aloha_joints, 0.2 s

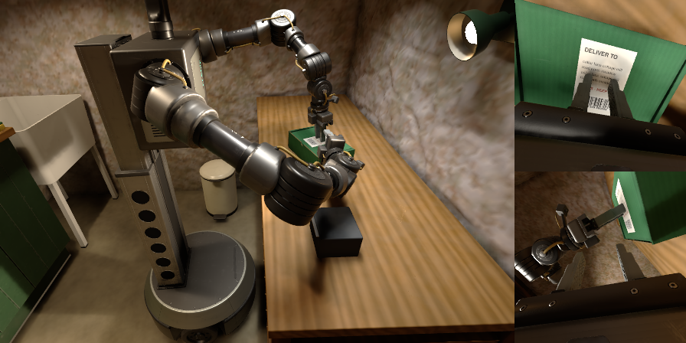R joints 68 42 -100 93 8 34 -17, 545 -63 158, 6 100 -5, -11 -4 -99, 49. L joints 103 5 -121 86 -62 7 8, 578 87 92, 14 4 -99, 28 -96 0, 26. Torso joints 718. Base. Camera 248 -874 598, 6 82 -56, 100 -9 -2
[1.797, 0.088, -2.109, 1.506, -1.087, 0.116, 0.131, 0.24, 1.193, 0.732, -1.743, 1.630, 0.136, 0.594, -0.293, 0.45, 0.718, 0.000, 0.000, 0.000]

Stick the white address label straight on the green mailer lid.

[1.788, 0.084, -2.112, 1.498, -1.083, 0.115, 0.128, 0.24, 1.244, 0.712, -1.712, 1.392, 0.090, 0.980, -0.227, 0.55, 0.718, 0.000, 0.000, 0.000]
